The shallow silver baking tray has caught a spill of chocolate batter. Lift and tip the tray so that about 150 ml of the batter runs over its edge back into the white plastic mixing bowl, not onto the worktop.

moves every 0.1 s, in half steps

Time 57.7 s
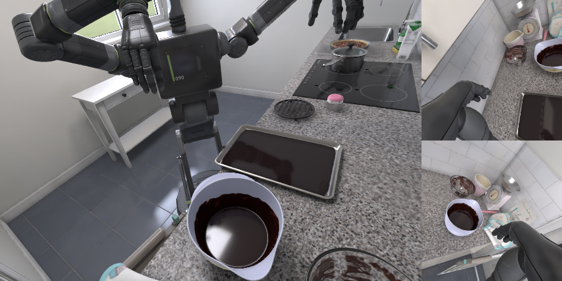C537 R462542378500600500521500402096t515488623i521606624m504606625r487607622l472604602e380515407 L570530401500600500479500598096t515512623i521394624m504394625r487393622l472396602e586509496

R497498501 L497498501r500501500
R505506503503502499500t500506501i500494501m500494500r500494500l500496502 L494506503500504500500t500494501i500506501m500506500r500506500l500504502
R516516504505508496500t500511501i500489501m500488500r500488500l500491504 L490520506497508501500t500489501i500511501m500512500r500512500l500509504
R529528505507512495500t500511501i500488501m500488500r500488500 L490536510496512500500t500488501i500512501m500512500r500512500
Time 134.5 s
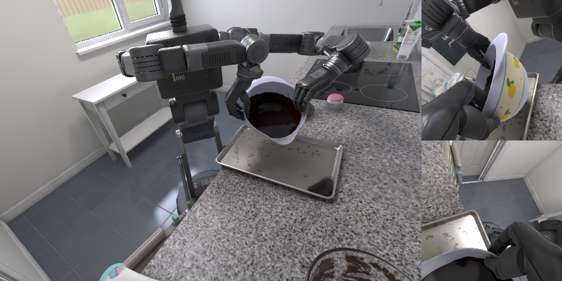C537 R518597411532595503405532500000t514541624i517553625m503554625r487552622l472551609e451539402 L568597417480598498595519524000t516461624i523448624m505447625r488444620l473439608e600567496

R497494501509500500500 L497494501509500500500
R497494501509500500500 L498494499509500500500
L497494501506500501500
R496496500504502500500 L497494501
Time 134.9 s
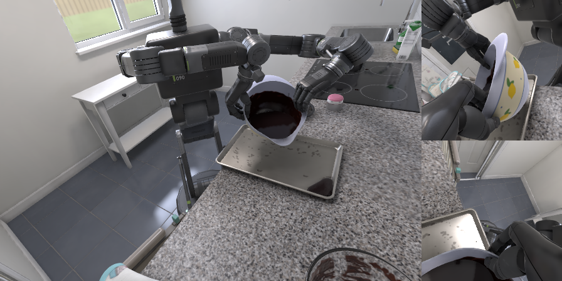C537 R518597411532595508405532501000t514541624i517553625m503554625r487552622l472551609e451541402 L568597417480598503595519524000t516461624i523448624m505447625r488444620l473439608e600568493

L496496503502498501500
hold
R496494503
hold
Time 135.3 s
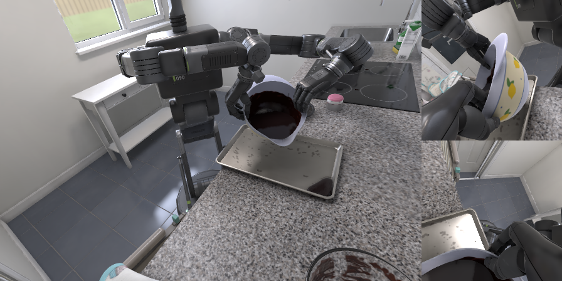C537 R518597411531595509405531502000t514541624i517553625m503554625r487552622l472551609e451541402 L568597417479598504595519525000t516461624i523448624m505447625r488444620l473439608e600568493

L497494501
hold
hold
R495494502
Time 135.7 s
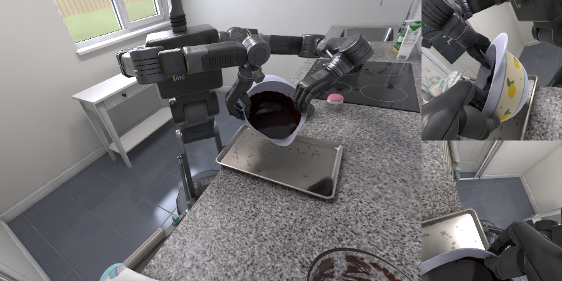C537 R518597411531595509405531502000t514541624i517553625m503554625r487552622l472551609e451541402 L568597417479598504595519525000t516461624i523448624m505447625r488444620l473439608e600569493

hold
hold
R496496503
hold
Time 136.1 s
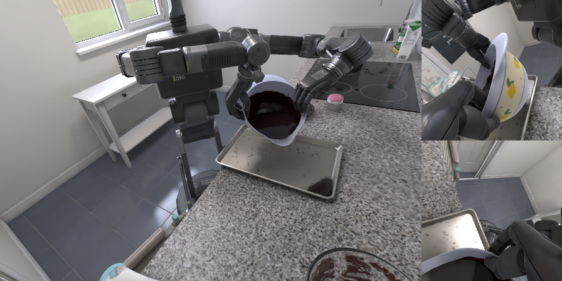C537 R518597411531595509405531502000t514541624i517553625m503554625r487552622l472551609e451541402 L568597417479598504595519525000t516461624i523448624m505447625r488444620l473439608e600569493

hold
hold
hold
hold
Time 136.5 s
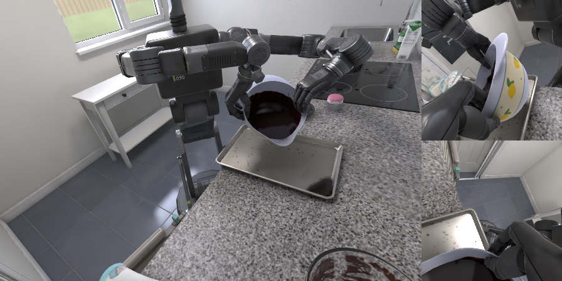C537 R518597411531595509405531502000t514541624i517553625m503554625r487551622l472551609e451541402 L568597417479598504595519525000t516461624i523448624m505447625r488444620l473439608e600569493

hold
hold
R495494502503500499500 L497494501503500499500
hold
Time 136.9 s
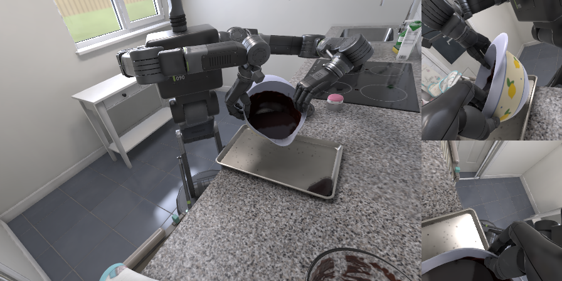C537 R518597411531595509405531502000t514541624i517553625m503554625r487551622l472551609e451541402 L568597417479598504595519525000t516461624i523448624m505447625r488444620l473439608e600569492

hold
R497496501 L498494503503498499500
L498494503
hold
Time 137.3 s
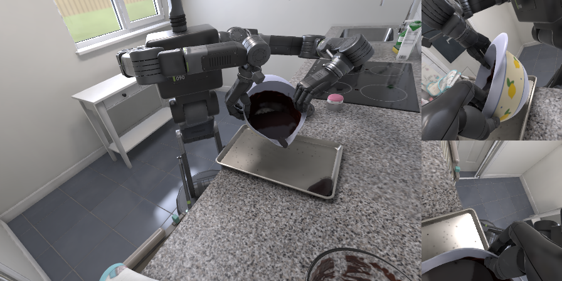C537 R518597411531594510405531502000t514541624i517553625m503554625r487551622l472551609e451541402 L568597417480598506595518526000t516461624i523448624m505447625r488444620l473439608e600569492

hold
Lt504471485
hold
hold
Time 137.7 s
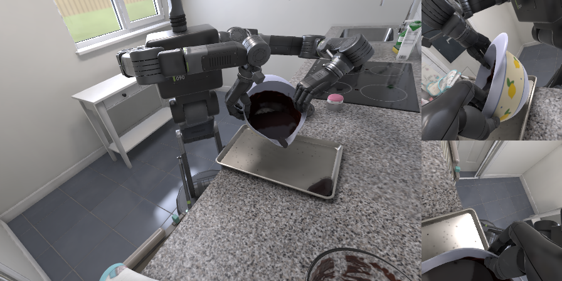C537 R518597411531594510405531502000t514541624i517553625m503554625r487551622l472551609e451541402 L568597417480598506595518526000t516461623i523448624m505447625r488444620l473439608e600569492

hold
hold
R496494503503502499500
L497496501502500501500
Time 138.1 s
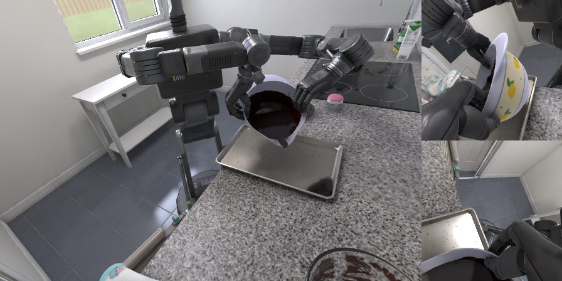C537 R518597411531594511405531503000t514541624i517553625m503554625r487551622l472551609e451541402 L568597417480598506595518526000t516461623i523448624m505447625r488444620l473439608e600569492

R496494500504502500500
L497494501504500500500
hold
hold
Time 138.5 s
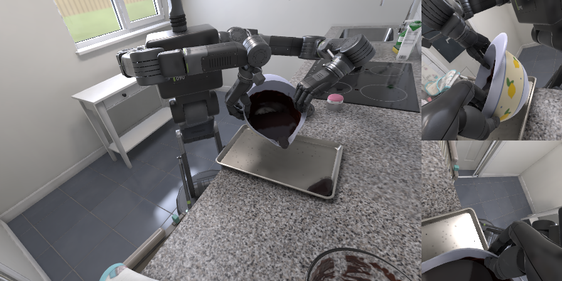C537 R518597411531594512405531503000t514541624i517553625m503554625r487551622l472551609e451542402 L568597417479597508595518525000t516460623i523448624m505447625r488444620l473439608e599570490

hold
hold
hold
hold
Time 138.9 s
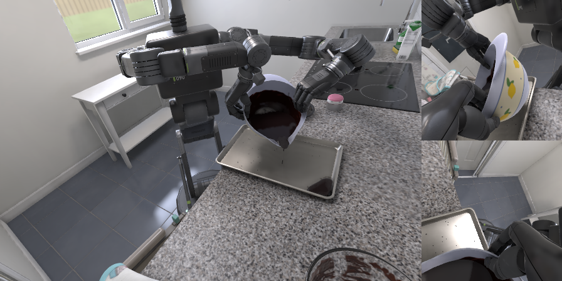C537 R518597411531594512405531503000t514541624i517553625m503554625r487551622l472551609e451542402 L568597417479598508595518525000t516460623i523448624m505447625r488444620l473439608e599570490

hold
hold
hold
R496496503503500499500
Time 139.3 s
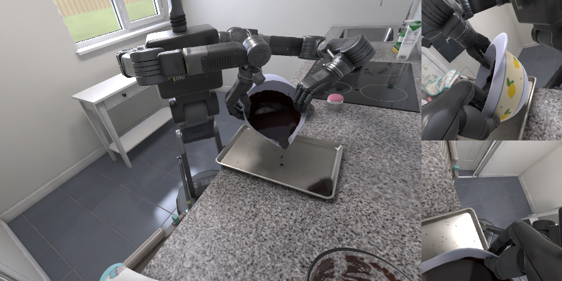C537 R518597411531594512405531503000t514541624i517553625m503554625r487551622l472551609e451542402 L568597417479598508595518526000t516460623i523448624m505447625r488444620l473439608e599570490

L497496501502498501500
R496494503503500499500
R497494501503502499500 L497496501503500499500
L498494503503500499500
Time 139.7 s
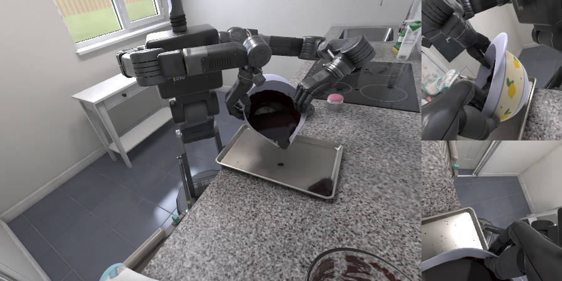C537 R518597411531594514405531503000t514541624i517553625m503554625r487551622l472551609e451542402 L568597417479597509595518526000t516460623i523448624m505447625r488444620l473439608e599570490

Rt505527486i502481491r501495498
R496494503500500500500
Rt505527487i501483492 L497494501
Ri500485493
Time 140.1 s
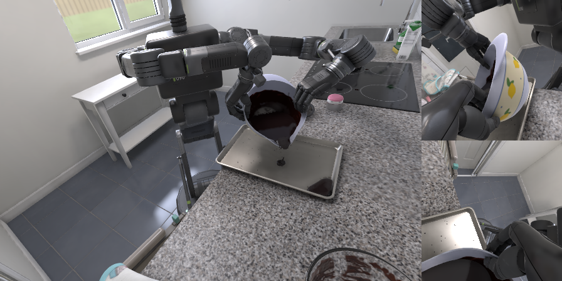C537 R518597411531594514405530504000t516541624i523552625m504554625r487551622l472551609e451542402 L568597417479597510595518526000t516460623i523448624m505447625r489444620l473439608e599570490

Ri498487495
Ri496492496m501495497
Ri497490496
Rt502527487i499486494
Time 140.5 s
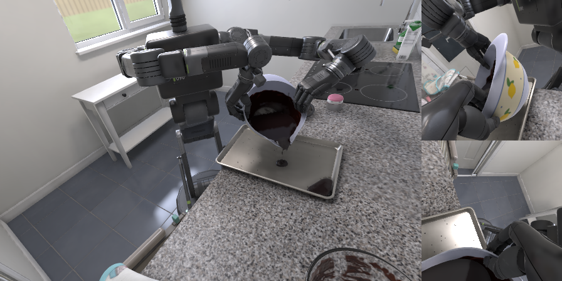C537 R518597411531594514405531504000t516541624i522553625m504554625r487551622l472551609e451542402 L568597417479597510595518526000t516460623i523448624m505447625r489444620l473439608e599570490

hold
hold
Ri497489495m500493497r501495497
hold
